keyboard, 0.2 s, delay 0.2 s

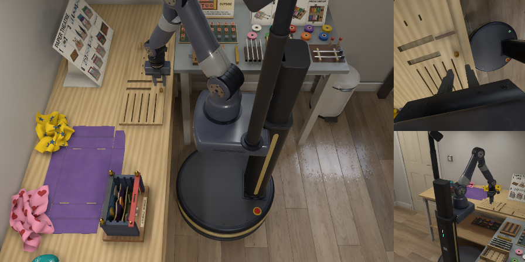R -173 1189 1068, 0 100 -1, 100 0 -1, 30. Base. Camera 1293, 0 83 56, 100 0 0

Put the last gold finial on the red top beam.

> d1 f10 w2
